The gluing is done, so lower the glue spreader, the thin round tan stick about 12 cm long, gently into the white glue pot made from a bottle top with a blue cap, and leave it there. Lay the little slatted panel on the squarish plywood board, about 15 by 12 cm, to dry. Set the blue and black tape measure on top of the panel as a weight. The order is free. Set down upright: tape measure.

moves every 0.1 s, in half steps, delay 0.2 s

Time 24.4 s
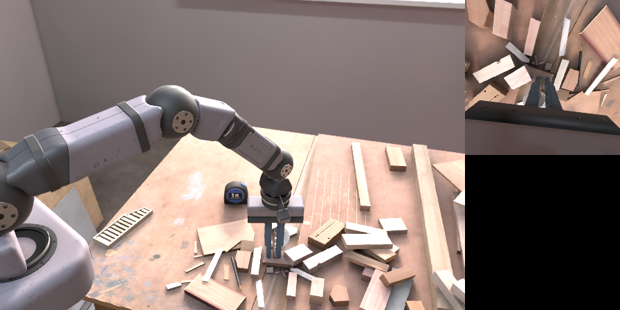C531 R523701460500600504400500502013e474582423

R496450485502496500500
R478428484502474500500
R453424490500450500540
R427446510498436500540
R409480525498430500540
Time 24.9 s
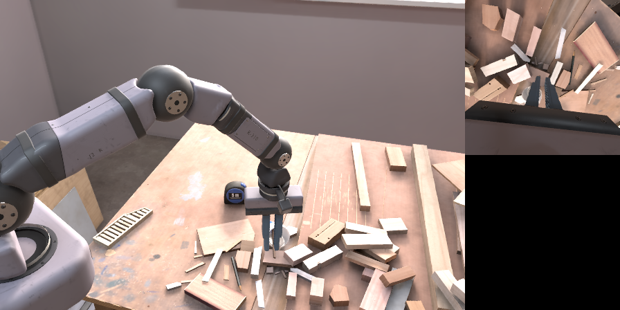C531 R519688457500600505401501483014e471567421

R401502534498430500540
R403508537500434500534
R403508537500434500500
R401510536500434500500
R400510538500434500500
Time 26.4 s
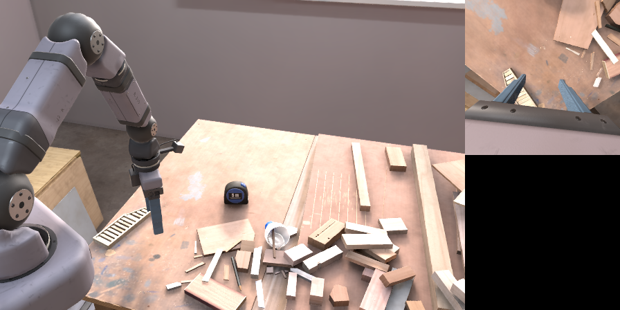C531 R440692485500600501546501411088e430557444

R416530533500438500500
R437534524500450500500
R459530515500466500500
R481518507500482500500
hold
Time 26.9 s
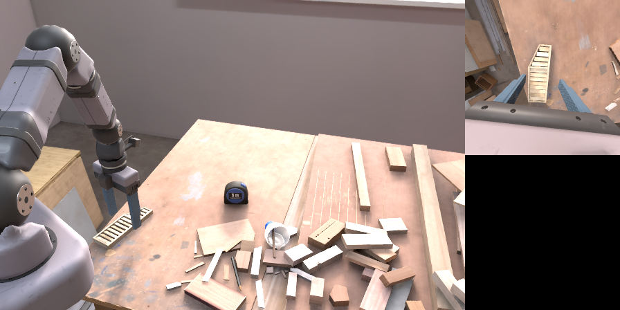C531 R420699492500600500583500444088e418564450

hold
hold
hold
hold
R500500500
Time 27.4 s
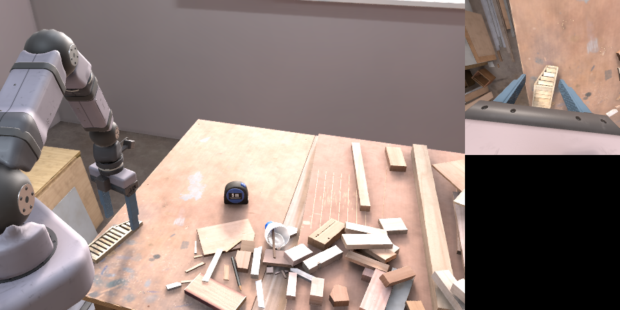C531 R420700493500600500584500446088e418565450

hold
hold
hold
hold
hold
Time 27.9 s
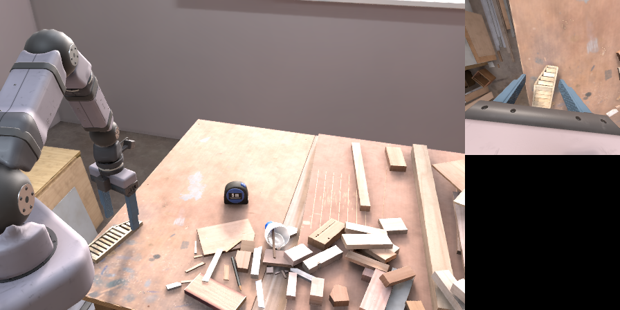C531 R420700493500600500584500446088e418565450

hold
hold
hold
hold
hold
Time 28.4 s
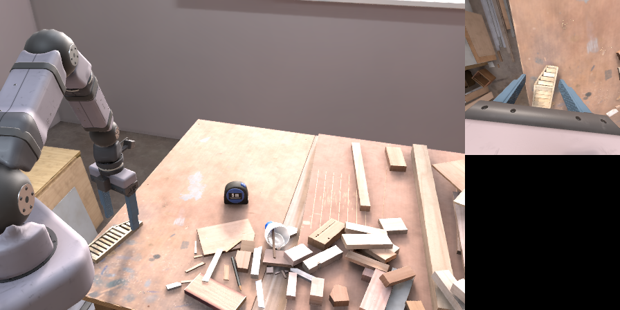C531 R420700493500600500584500446088e418565450

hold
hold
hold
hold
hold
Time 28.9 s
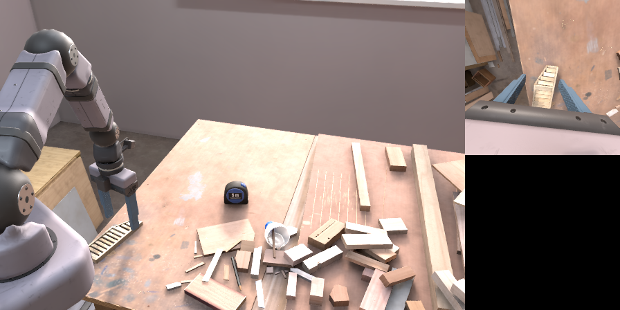C531 R420700493500600500584500446088e418565450

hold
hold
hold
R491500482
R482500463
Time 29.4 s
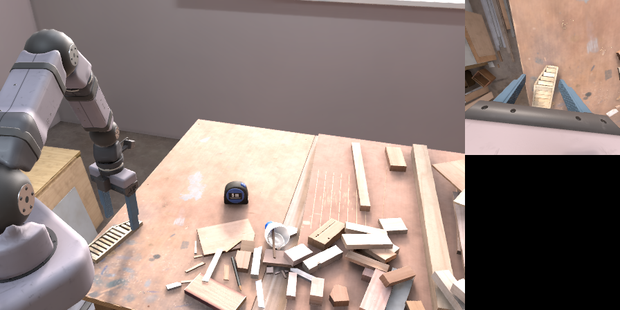C531 R420700493500600500584500446088e418565450

R476500447500498502500
R477502445
R482510461
R490520476
R495524491
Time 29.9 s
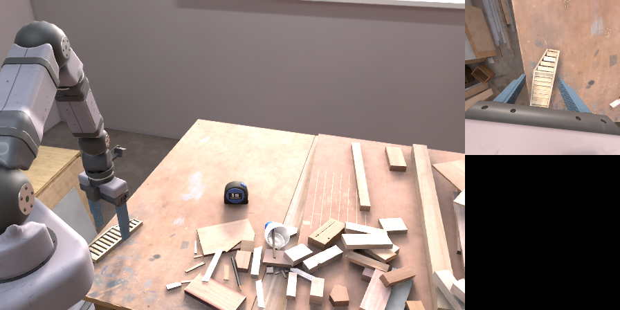C531 R415700482499600500585500447088e416561448

R498524498
R500516500
hold
hold
R500500500500500500465
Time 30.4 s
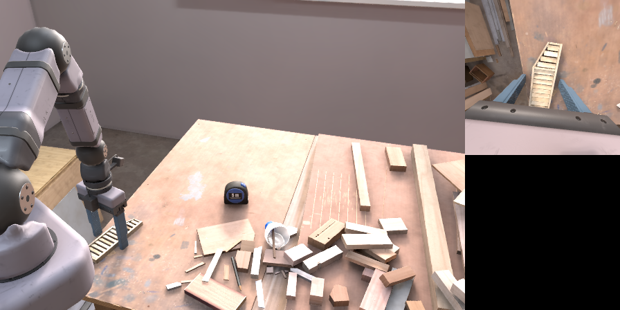C531 R414706480499600500585500447088e415564450

hold
hold
R500500500
hold
hold
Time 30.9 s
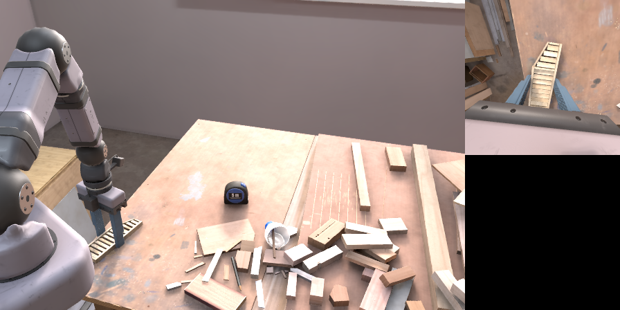C531 R414706480499600500585500447059e415564450

hold
R504476501
R514454500
R540450501500504498500
R569462499500508498500
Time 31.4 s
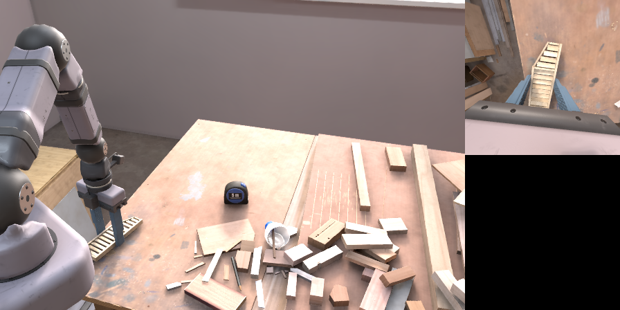C531 R415702480499600500585501447059e415563449

R591478503500510500500
R599494502500510500500
R601500505500510500500
R601500503500512500500
R603500503500512498500
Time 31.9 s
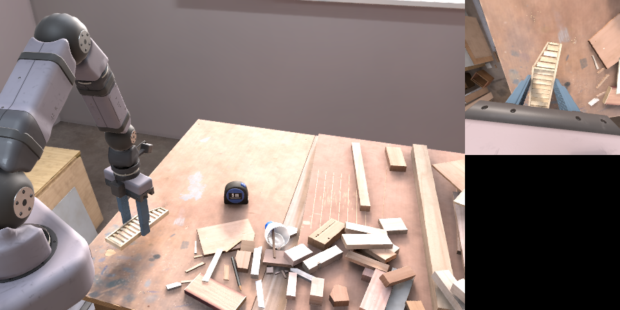C531 R438696481499600500580501440059e430557444

R603500503500512498500
R601500503500512498500
R601502503498512498500
R601500503500510498500
R599502502500510500500
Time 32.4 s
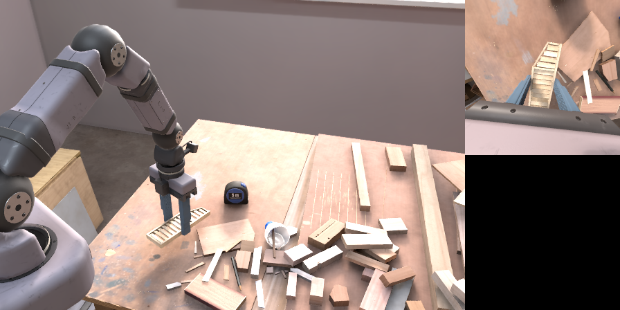C531 R466696482500600500573500431059e445563441

R591508503500510500500
R581514503500508498500
R556524503500506498500
R532528501
R514520500
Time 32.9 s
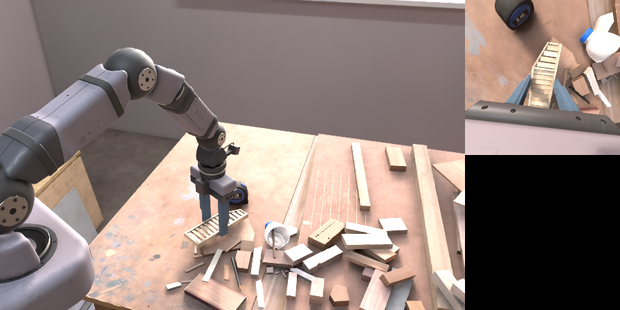C531 R488699482499600500567500426059e457573439

hold
hold
hold
hold
R498508502
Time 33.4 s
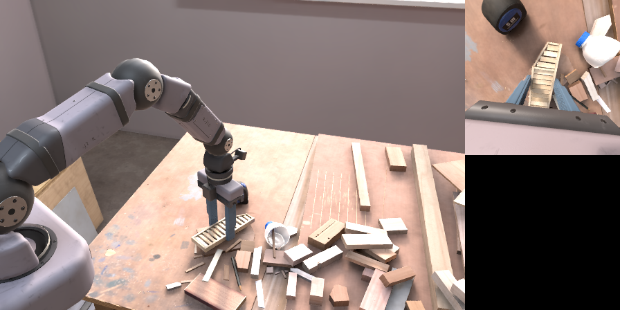C531 R490701482500600500567500426059e458576439

R495514503500498500500
R495514503
R498510502
R500508500
hold
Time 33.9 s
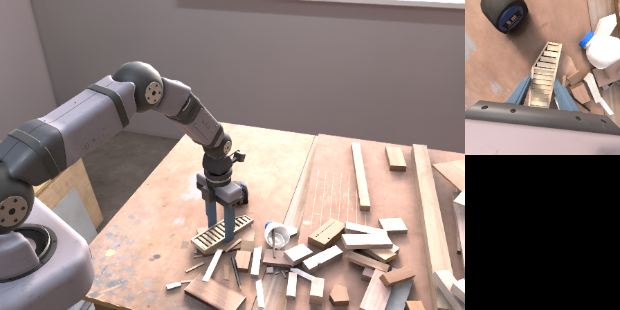C531 R489703483500600500568500426059e458577440

hold
R500500500500500500500
hold
hold
hold
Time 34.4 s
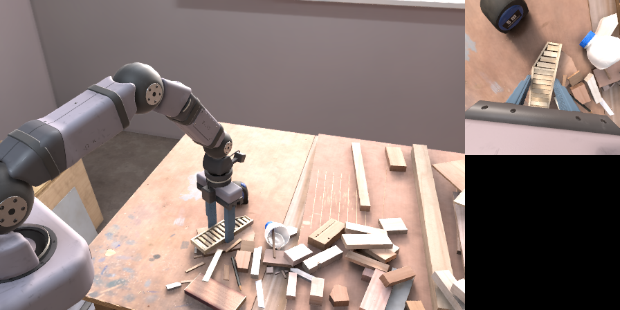C531 R489704483500600500568500426059e458578440

R500500500500500500510
R500500500500500500509
hold
hold
hold
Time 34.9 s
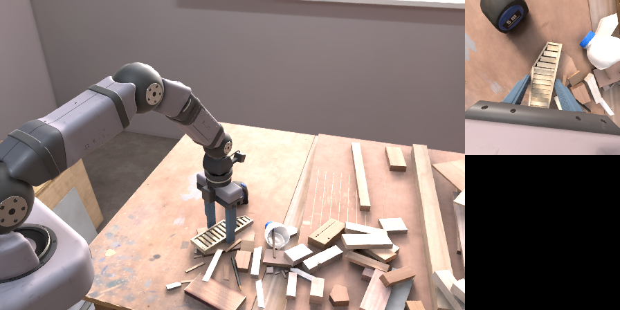C531 R489704483500600500568500426068e458578440

hold
R498478500
R491452503500500500507
R478426511
R472420522500506498500
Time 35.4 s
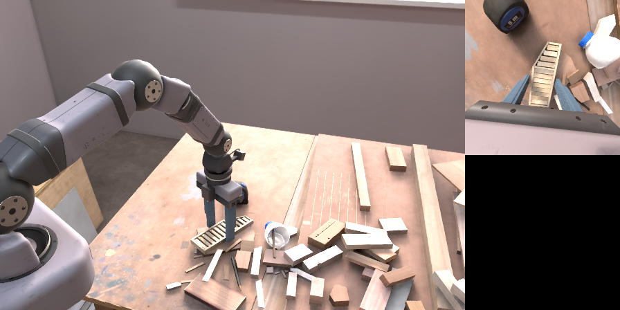C531 R488699483500600500568500426075e457574439

R492442549508524489500
R518472576517544481500
R537490593522556475500
R546498599522558475500
R546500601522556475500
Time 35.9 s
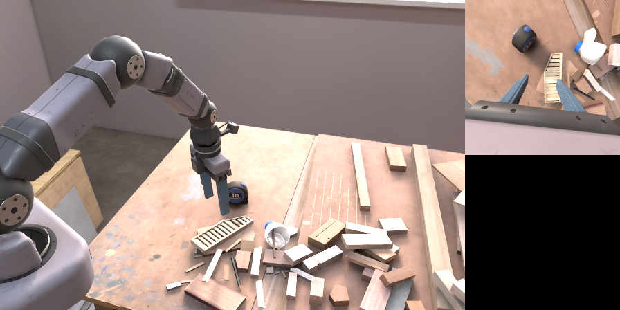C531 R489686498513599509545502411075e450567441

R545498595522554475500
R536498575520544479500
R526498553514530486500
R514498527508516491500
hold
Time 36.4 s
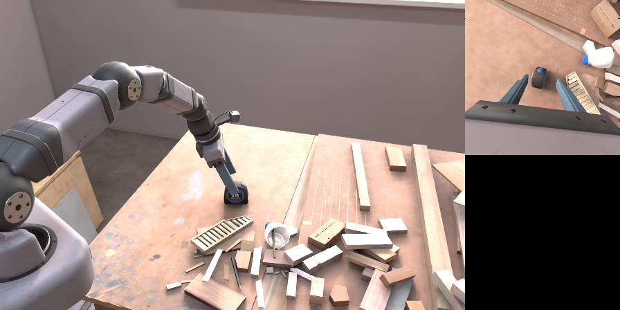C531 R499685520536592515505514401075e445583448

hold
hold
R503524505500498502500
R507546509500496502500
R507558507
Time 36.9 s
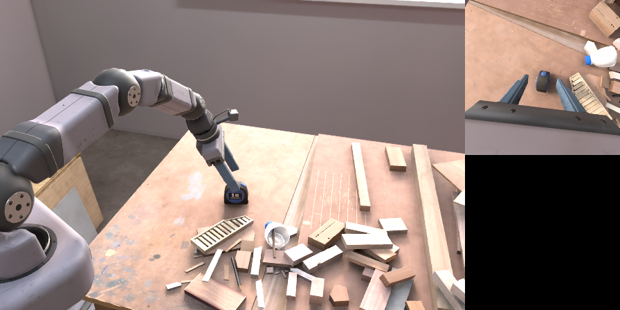C531 R499687521538591515503515401075e445586449

R505556505
R504546503
R504534503
R502518502
hold
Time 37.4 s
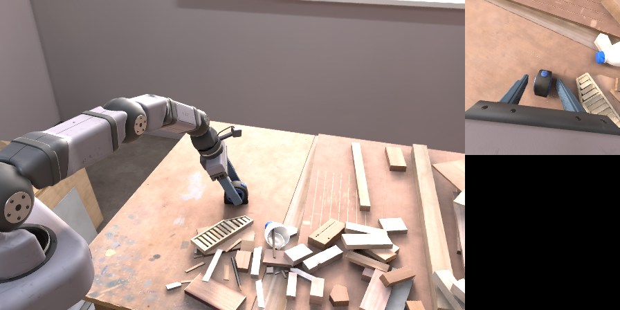C531 R501700523537591516504515401075e446601449

hold
R500500500500500500460
R500500500500500500460
R500500500500500500460
R500500500500500500460
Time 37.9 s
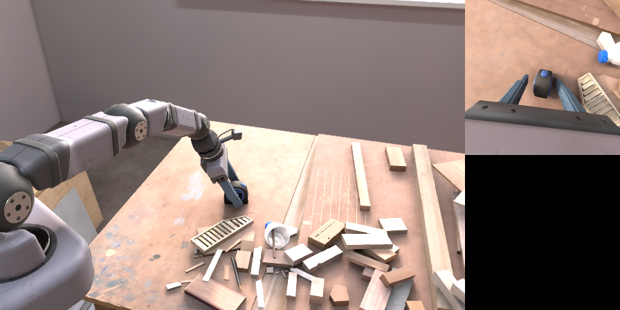C531 R501701523537591516504515401046e446602449

R500500500500500500490
R500502500500500500490
R502502500500500500490
R502502500500500500490
R502502500500500500490
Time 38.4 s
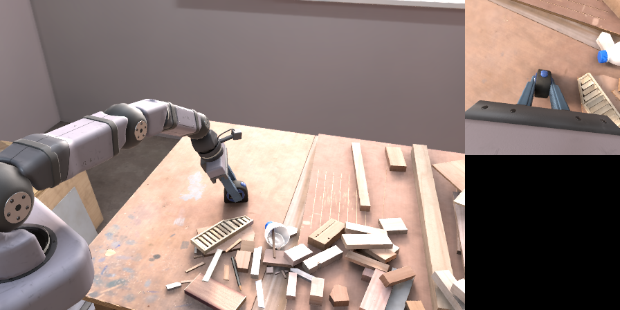C531 R501700523537591516505515401032e446602449

hold
R500502500
hold
hold
R499478496
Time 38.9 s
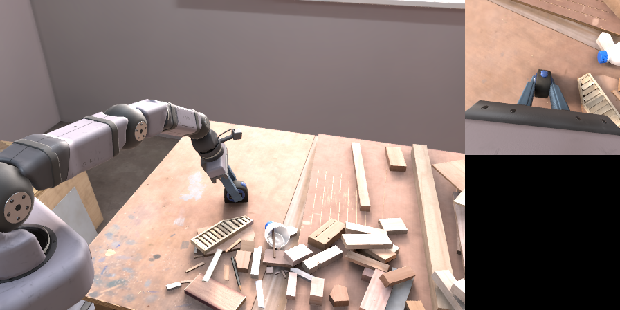C531 R501700523537591516505515401032e446602449

R498456489500498500500
R494440477500492500500
R487446455496488499500
R484456441494482499500
R478478423490474498500
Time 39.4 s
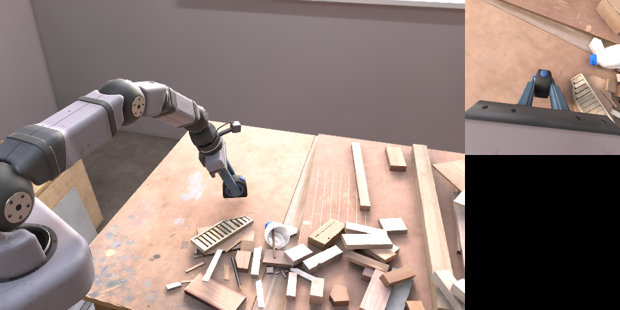C531 R499691517537591517510514402032e446583448

R472494410488468498500
R470500402488464498500
R472502402488464498500
R472508410488466498500
R476514423488472496500
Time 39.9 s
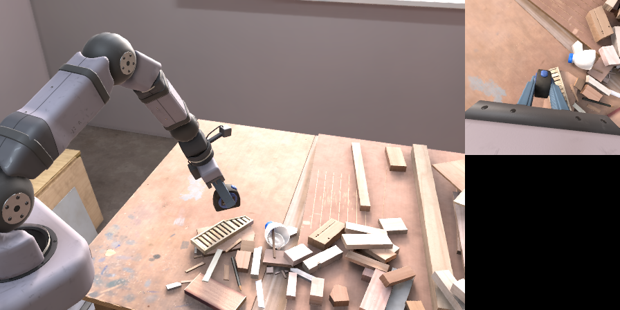C531 R494688497534592519536506407032e446565442

R482524448492484499500
R488528472
R494520487
hold
hold
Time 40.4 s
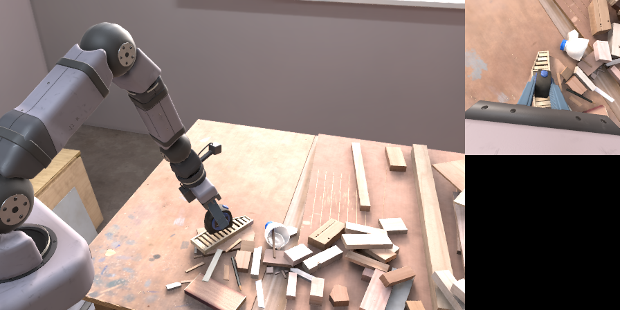C531 R489693483532593519551500414032e448560438

hold
R502506500500500498500
R504512501
R504512501
R502508500
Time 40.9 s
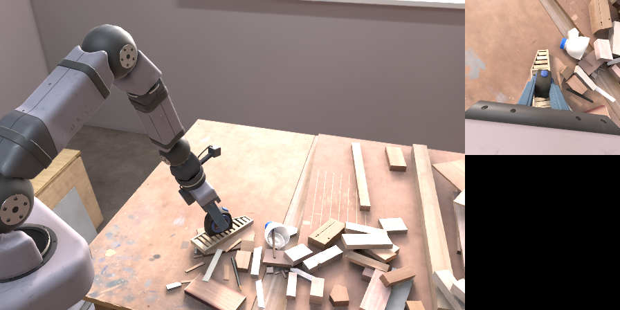C531 R489695482533593519551500414032e448560438

hold
hold
hold
R500500500
R500504500
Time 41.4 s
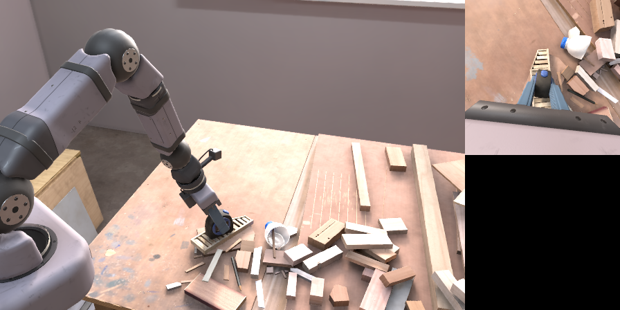C531 R490696483533592519550500414032e449562439

R500498500
hold
hold
hold
hold
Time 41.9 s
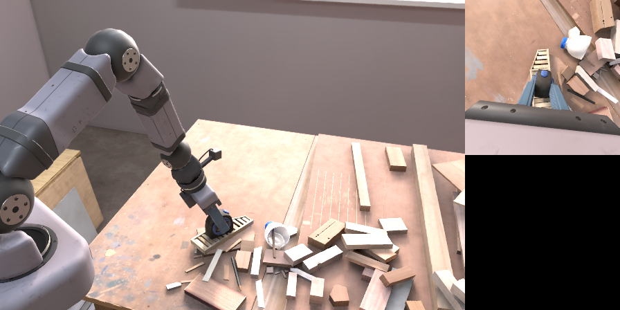C531 R490696483533592519550500414032e449562439

hold
R500500500500500500520
hold
hold
hold
